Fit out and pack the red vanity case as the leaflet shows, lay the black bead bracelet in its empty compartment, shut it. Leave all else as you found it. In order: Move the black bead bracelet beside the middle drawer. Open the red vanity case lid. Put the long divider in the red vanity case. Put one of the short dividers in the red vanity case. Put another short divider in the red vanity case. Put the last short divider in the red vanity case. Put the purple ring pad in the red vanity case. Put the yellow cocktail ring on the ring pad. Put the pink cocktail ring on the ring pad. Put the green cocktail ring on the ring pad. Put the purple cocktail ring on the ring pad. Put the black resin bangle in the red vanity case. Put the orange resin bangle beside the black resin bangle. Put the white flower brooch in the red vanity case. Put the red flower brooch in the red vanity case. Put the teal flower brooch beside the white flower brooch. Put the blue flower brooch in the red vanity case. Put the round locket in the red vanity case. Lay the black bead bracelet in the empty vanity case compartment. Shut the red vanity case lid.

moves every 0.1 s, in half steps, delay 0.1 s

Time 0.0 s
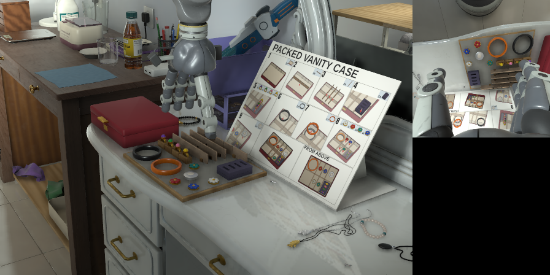C523 R492614547500600500459500591152t500408676i530590678m500590678r470590678e426486502

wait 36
Ri500505498r500505498
Ri500516492r500516492
Ri500522488r500522488
Ri500523486r500523486
Ri500516489r500516489
Ri500513490r500513490
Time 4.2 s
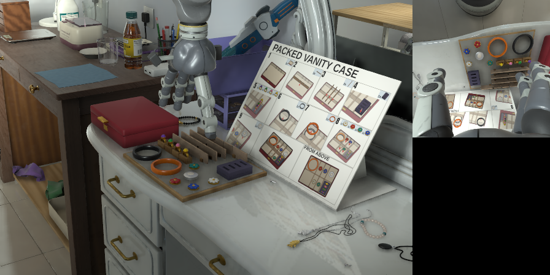C523 R492614547500600500459500591152t500407676i530614665m500590678r470614665e426486502

Ri500509493r500509493
hold
hold
hold
R492506534502500499500t500504500m500496500
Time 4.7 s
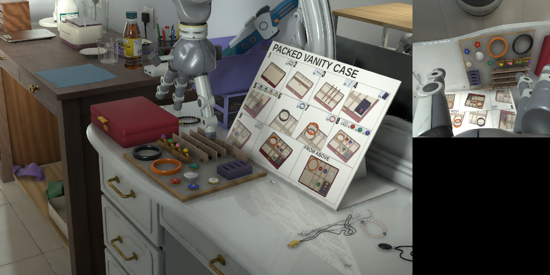C523 R492614547500600500459500591152t500407676i530625657m500590678r470625657e426486502

R486512572504502495500t500512500m500488500
R481518600503504493500
R479522611504504492500t500510499m500490499
R478522617506502491500t500508499m500490499
R477520620507502493500t500507500m500489500
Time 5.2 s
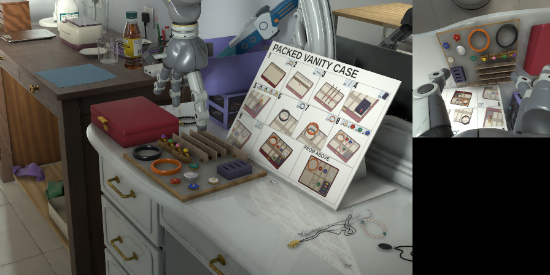C523 R489617567504600502461499592134t500419676i530625657m500577678r470625657e427490511

R477520620507502493500t500507500m500488500
R478522617506502491500t500507500m500488500
R478522617506504491500t500507500m500488500
R476520618507504493500t500508500m500488500
R478520617507502493500t500508499m500488500
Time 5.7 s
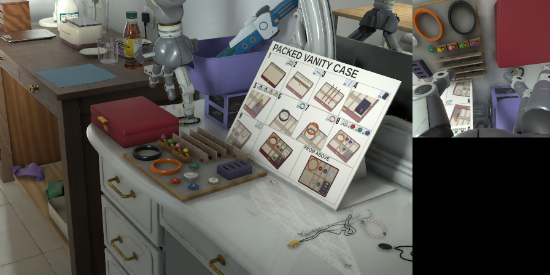C523 R482624604512599507464497593104t500430676i530625657m500558678r470625657e426502533

R479520611506502491500t500509499m500488496
R484518593506502491500t500509500m500488491
R489512568505502494500t500510500m500487484
R496504534t500510500m500488486
Rt500510500m500489491
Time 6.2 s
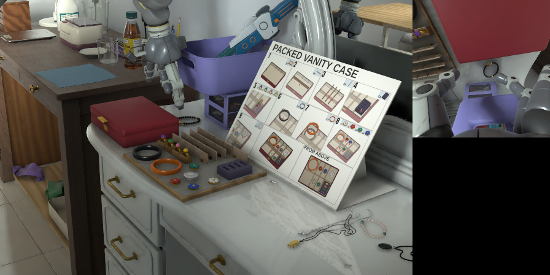C523 R477628628517598511466496594074t500441676i530625657m500539669r470625657e423512545

Rt500511494m500490497
Rt500512489m500489499
Rt500512485m500488500
R500500500t500513487m500495500
Rt500510492m500495500
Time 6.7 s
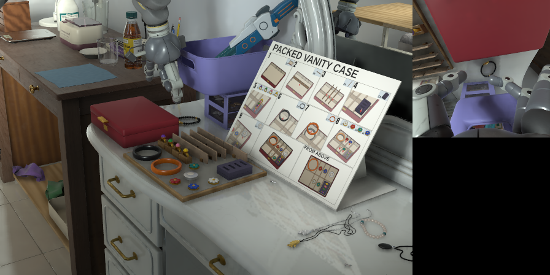C523 R477628629518598511466495594040t500459666i530625657m500522660r470625657e423512546

Rt500507496
Rt500505499
Rt500505500
Rt500507501
hold
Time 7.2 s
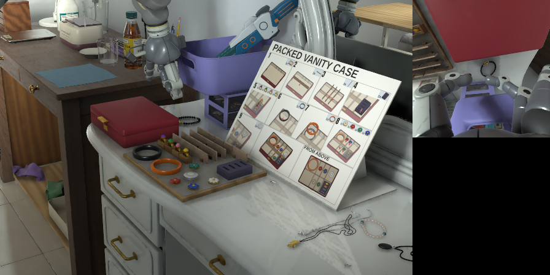C523 R477628629518598512466495594023t500471657i530625657m500518660r470625657e423512546

Rt500506500
Rt500505500
Rt500501499m500498499
Rt500504497i500497503m500492496r500497503
Rt500501499i500499500m500498499r500499500
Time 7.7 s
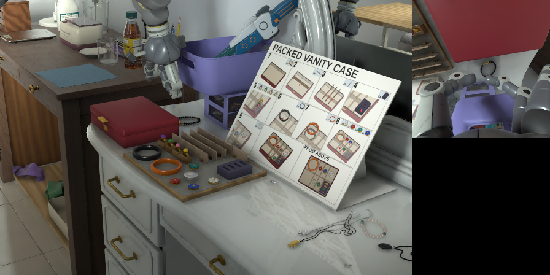C523 R477628629518598512466495594016t500478658i530625657m500517660r470625657e423512546

Rt500504499i500497502m500495498r500497502
Rt500501501i500502498m500505502r500502498
hold
hold
Rm500502501
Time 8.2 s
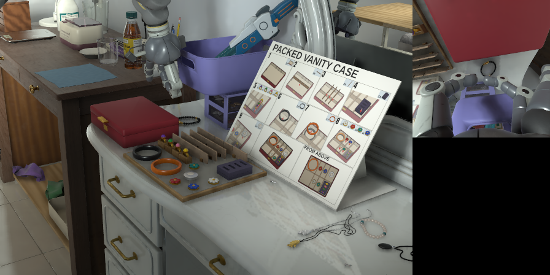C523 R477628629518598512466495594011t500481657i530624657m500516659r470624657e423512546

hold
hold
hold
hold
hold
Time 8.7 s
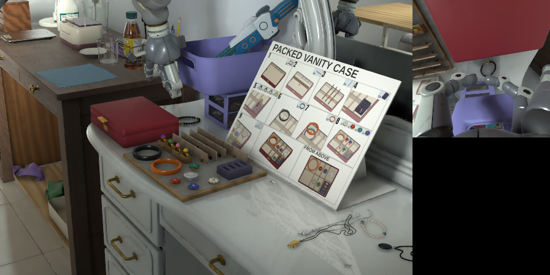C523 R477628629518598512466495594014t500481657i530625657m500518660r470625657e423512546

hold
hold
hold
hold
hold
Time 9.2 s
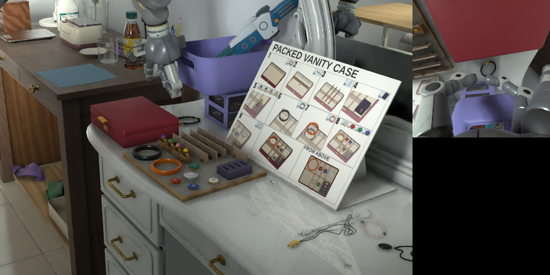C523 R477628629518598512466495594014t500480657i530625657m500518660r470625657e423512546

hold
hold
hold
hold
hold
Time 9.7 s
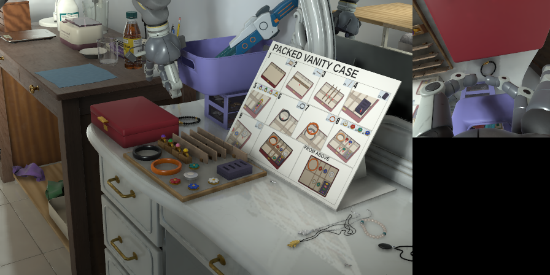C523 R477628629518598512466495594014t500480657i530625657m500518660r470625657e423512546

hold
hold
hold
hold
hold
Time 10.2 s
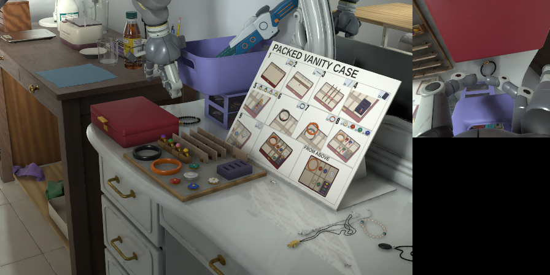C523 R477628629518598512466495594014t500481657i530625657m500518660r470625657e423512546

R506512501505494494500
R512524504511490488500
R518526505511488485500
R516526506513488484500
R516530506513488484500
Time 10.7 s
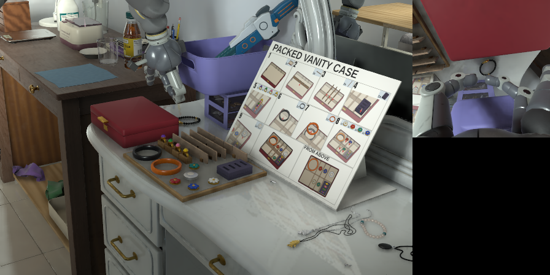C523 R480633630524595518460493591014t500480657i530625657m500518660r470625657e423512546

R516534506511488485500
R515540507
R513544508502498496500
R516538509
R513532508502498499500
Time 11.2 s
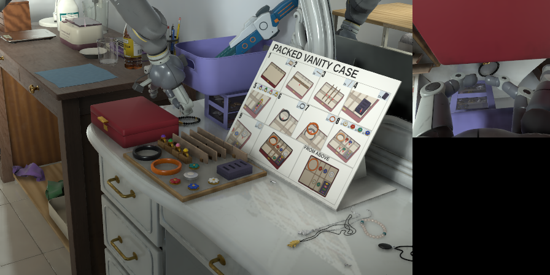C523 R484643632531591528452490587014t500480657i530625657m500518660r470625657e423516549

R511524505
R511520505
R509518506
R508518504
R508518504
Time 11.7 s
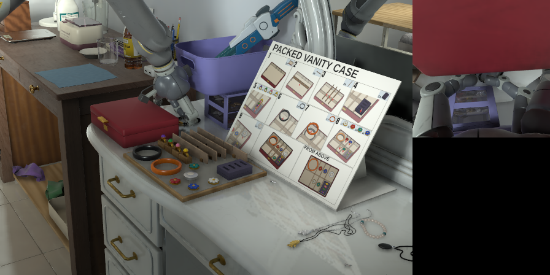C523 R487650634532591528451490587014t500480657i530625657m500518660r470625657e426523552

R508518504
R505510504
hold
Rt500499501
hold
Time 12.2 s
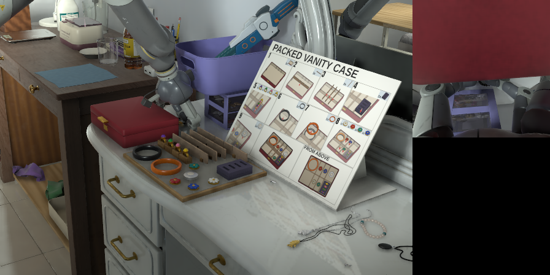C523 R489653635532590528451490587013t500481657i530625657m500518660r470625657e427526552

hold
Rt500499502
hold
hold
hold
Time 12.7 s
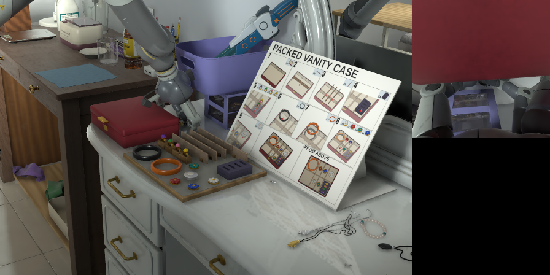C523 R489653635532590528451490587013t500481657i530625657m500518660r470625657e427525552

Rt500498502
hold
hold
hold
hold
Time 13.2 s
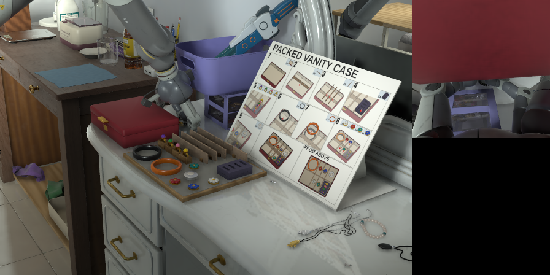C523 R489653635532590528451490587013t500481658i530625657m500518660r470625657e427525552

hold
hold
hold
hold
hold
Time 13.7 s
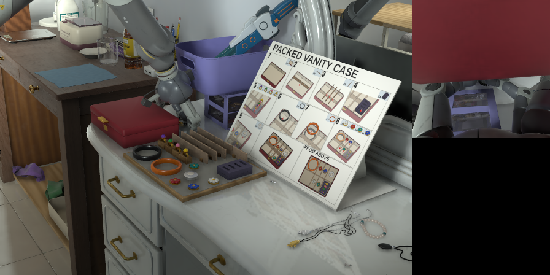C523 R489653635532590528451490587013t500481658i530625657m500518660r470625657e427525552

hold
Rt500497501
hold
Rt500497502
Rt500503501m500496500
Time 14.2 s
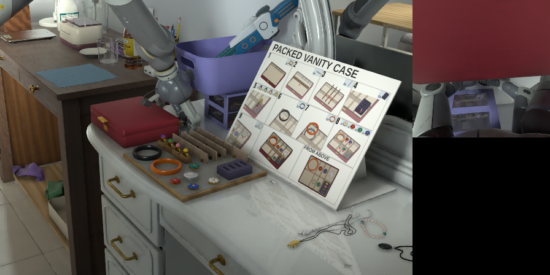C523 R489653635532590528451490587014t500480658i530625657m500518660r470625657e427525552

Rt500504500m500495500
Rt500505500m500495500
Rt500504500m500495500
R500502500t500503500m500495500
Rt500503500m500495500
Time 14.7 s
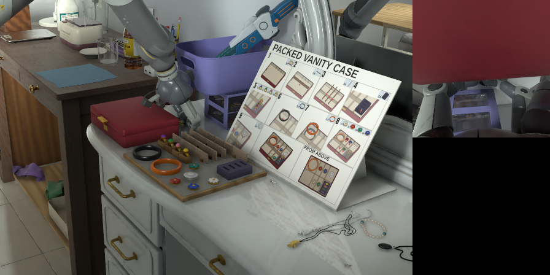C523 R489653635532590528451490587003t500485657i530625657m500511660r470625657e427526552

Rt500503500m500495500
Rt500504500m500495500
Rm500495500
Rt500500499m500499499
Rt500502498i500498502m500495497r500498502
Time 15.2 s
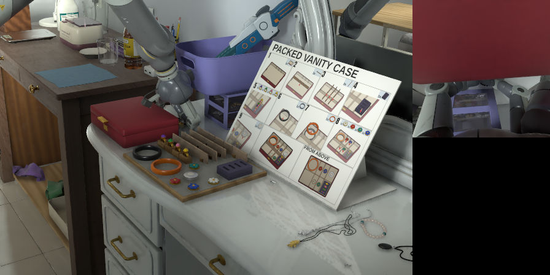C523 R489653635532590528451490587000t500487659i530625657m500508661r470625657e427525552

Rt500504498i500493506m500493496r500493506
Ri500493506r500493506
Ri500492506r500492506
Ri500492506r500492506
Ri500492506r500492506
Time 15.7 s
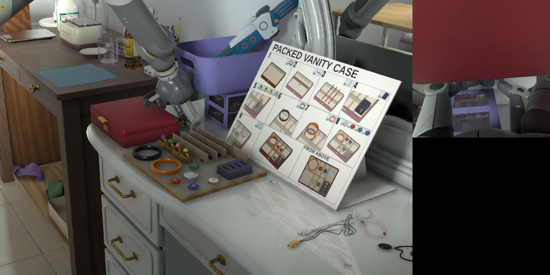C523 R489653635532590528451490587000t500487658i530617663m500508661r470617663e427525552

Ri500492505r500492505
Ri500492505r500492505
Ri500492505r500493504
R501502497i500492505r500492504
R497496495i500492505
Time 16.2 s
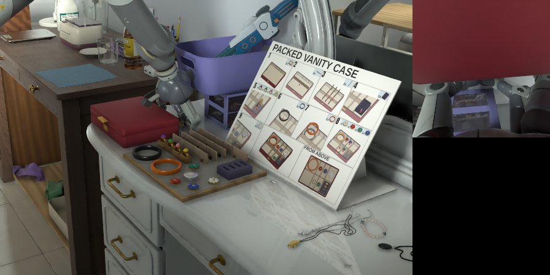C523 R489653635531590529451489587000t500487658i530612666m500508661r470605671e428525552

R494490495i500492505
R493484493i500492505
R491478494i500492504
R487468492t500503498i500495503m500494497
R482458488i500501499m500495497r500504498
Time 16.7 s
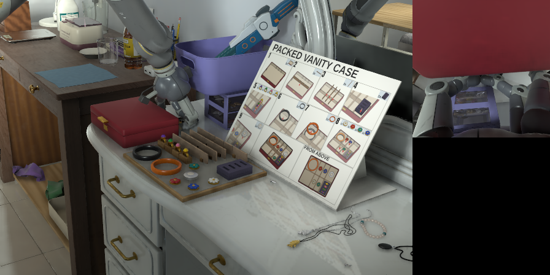C523 R487649634531590529451489587000t500487659i530603672m500508661r470600673e426522551

R479444487i500506497r500506497
R479434487i500507496r500507496
R482428488i500506497r500506497
R486426490
R490430492
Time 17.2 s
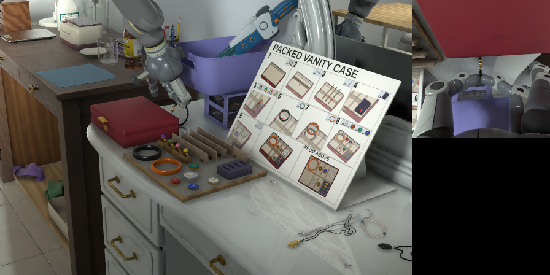C523 R481631630532590529451490587000t500487658i530608669m500508661r470608669e419506543

R491444494i500499501m500494497r500499501e480470482
R493470497i500497502m500494496r500497502e485484493
Rm500494497r500496502
R503500501i500499500m500495497r500498501
Ri500501499r500501499
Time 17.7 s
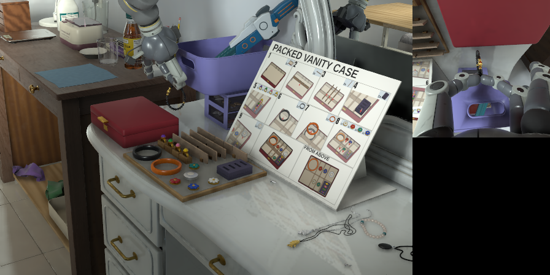C523 R479622629532590529451490587000t500487659i530607670m500508661r470606671e417502540

Ri500502498r500503498
Ri500503498r500504498
hold
hold
hold
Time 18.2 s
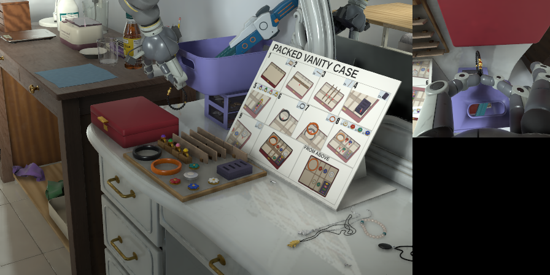C523 R480622629532591528451490587000t500487658i530609668m500508661r470610668e417502540

Rr500500499
Rr500501499
Rr500500499
hold
hold
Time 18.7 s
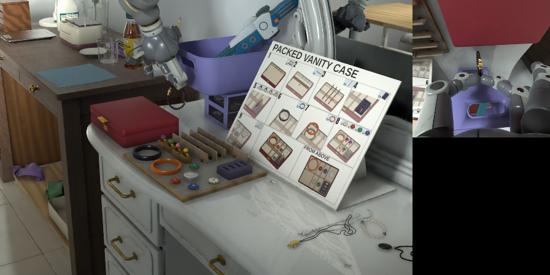C523 R480622629532590528451490587000t500487658i530610668m500508661r470610668e417502540

hold
Rr500501500
hold
hold
hold
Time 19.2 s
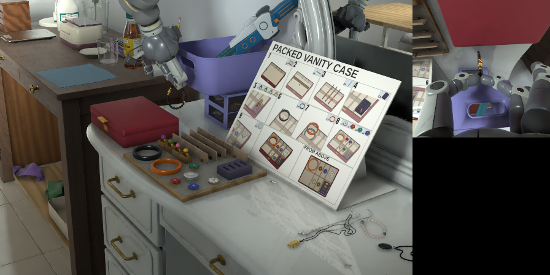C523 R480622629532590528451490587000t500487658i530610668m500508661r470611667e417502540

hold
hold
hold
hold
hold
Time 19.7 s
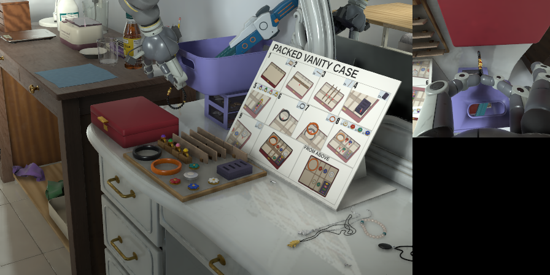C523 R480622629532590528451490587000t500487658i530610668m500508661r470611668e417502540

hold
hold
hold
hold
hold
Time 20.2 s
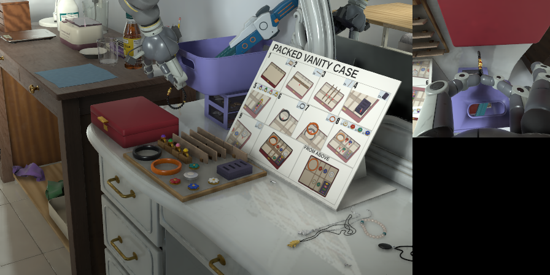C523 R480622629532590528451490587000t500487658i530610668m500508661r470611668e417502540

hold
hold
hold
hold
hold
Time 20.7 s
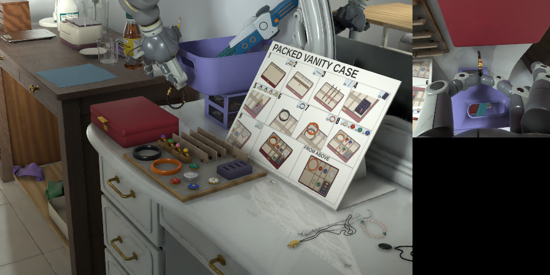C523 R480622629532590528451490587000t500487658i530610668m500508661r470611668e417502540

hold
hold
hold
hold
hold
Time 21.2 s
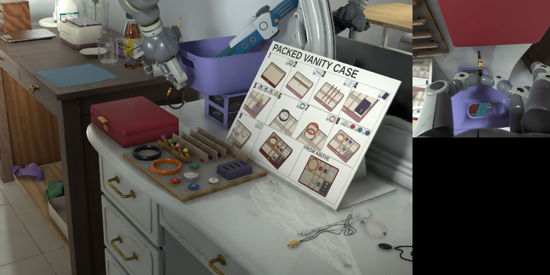C523 R480622629532590528451490587000t500487658i530610668m500508661r470611668e417502540

hold
hold
hold
hold
hold
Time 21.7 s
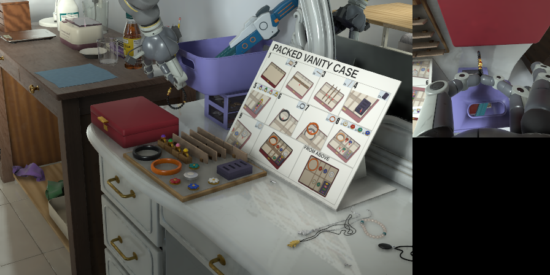C523 R480622629532590528451490587000t500487658i530610668m500508661r470611668e417502540

R489492466499512506500
R483486432497522509500
R492486414496528512500
R506494406497534514500
R519502400498536511500r500499501
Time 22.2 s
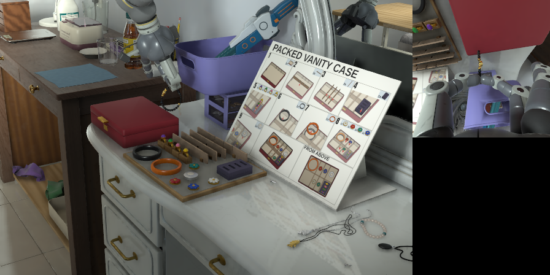C523 R477619617530593523465489593000t500487658i530610668m500508661r470611668e414496535

R525502398498536511500i500498501m500494497r500497502
R528502399498536511500i500497502m500494496r500496503
R530504399500536510500t500504498i500495503m500493496r500495503
R532502401501536512500i500494504r500495503
R534502401501536512500i500494503
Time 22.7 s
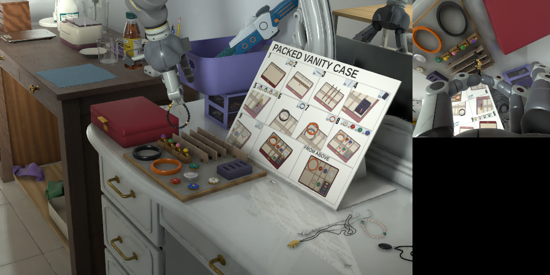C523 R484620589527596513500487599000t500487659i530607670m500508661r470607670e415490525

R540504402501536512500i500497502m500494497r500497501
R543504403502536511500t500503498i500501499m500495497r500499500
R547502405501536509500i500505497r500503498
R549502408501536509500i500506497r500506497
R553504411504536509500i500505497
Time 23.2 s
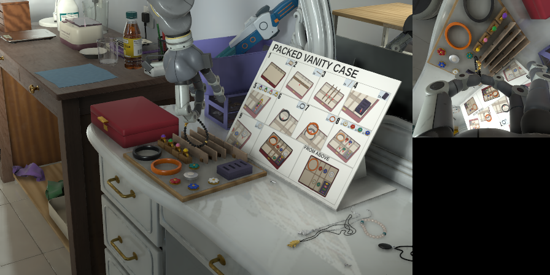C523 R496621561520598507535487593000t500487659i530604672m500508661r470604672e421487515

R557504410506536508500i500503498r500504498
R560502411506536508500i500502499
R561502415506536508500r500501499
R561504415506536508500
R560508418506534508500
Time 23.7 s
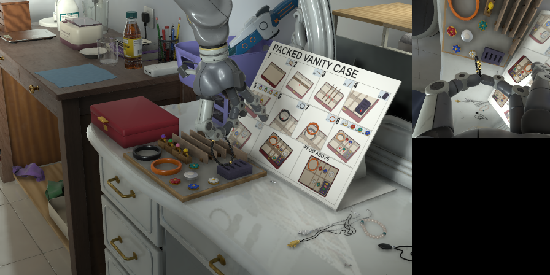C523 R512622537514599505567487573000t500487659i530610668m500508661r470610669e431490507

R547524431506526505500
R529546451504518502500
R512558475500510500500i500500499e532530505
R498560489500504500500e524526510
R483548490
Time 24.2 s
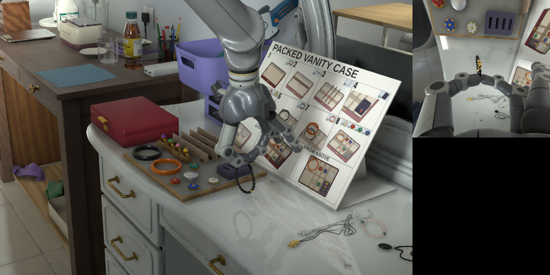C523 R522631521510599507582488556000t500487659i530610668m500508661r470610668e442498502

R473534482i500500501
R470528481i500499501r500499501
R470528481i500499501
R474530484r500500499
R478530486i500501499r500501499
